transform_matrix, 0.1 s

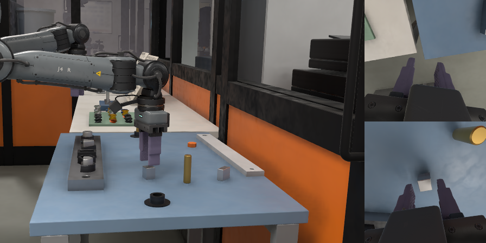R 423 -218 52, 0 0 -100, 12 -99 0, 41. L 330 376 151, 0 0 -100, -52 -86 0, 37. Base. Camera 100 -1255 333, 36 92 -17, 93 -36 3
right matrix: 0.993 0.122 0.004 0.423 0.122 -0.993 0.000 -0.218 0.004 0.001 -1.000 0.052; gripper: 0.041
left matrix: 0.856 -0.517 0.001 0.330 -0.517 -0.856 -0.004 0.376 0.003 0.002 -1.000 0.151; gripper: 0.037
base: 0.000 0.000 0.000

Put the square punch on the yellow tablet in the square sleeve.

right matrix: 0.993 0.118 0.004 0.422 0.118 -0.993 -0.001 -0.217 0.004 0.001 -1.000 0.045
